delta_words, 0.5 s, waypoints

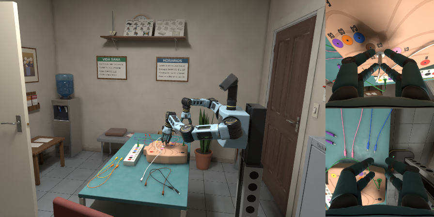R 210 496 1751, 1 100 8, 99 0 -15, 23, tips 18 -20 131, 19 20 131, -19 20 131, -19 -19 131. L 35 577 1582, -16 98 12, -45 4 -89, 18, tips 19 17 131, 19 -17 131, -19 -9 130, -19 9 130. Base. Camera 693, 0 19 98, 100 -2 0

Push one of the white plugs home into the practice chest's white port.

R right 0 open 1t500500500i500500500m500500500r500500500 L left 1 down 1 tipaway 0 close 1t500500500i500500500m500519491r500481491 B500500500
